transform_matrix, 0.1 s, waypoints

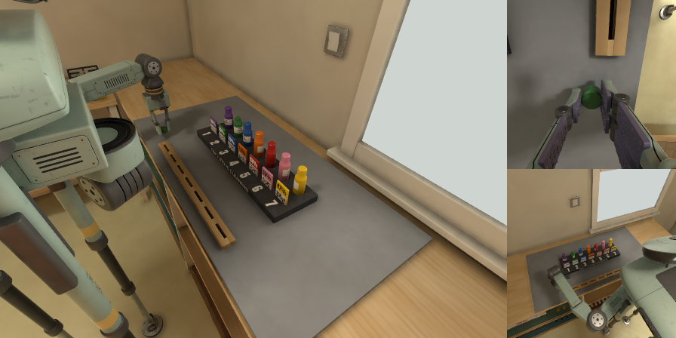R 437 457 62, 0 0 -100, -100 -1 0, 25. Base. Camera 244 -501 606, 43 64 -64, 84 -54 2
matrix: 0.005 -1.000 0.002 0.437 -1.000 -0.005 -0.001 0.457 0.001 -0.002 -1.000 0.062; gripper: 0.025
base: 0.000 0.000 0.000

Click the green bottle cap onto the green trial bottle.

matrix: -0.003 -1.000 0.002 0.492 -1.000 0.003 0.001 0.419 -0.001 -0.002 -1.000 0.097; gripper: 0.015
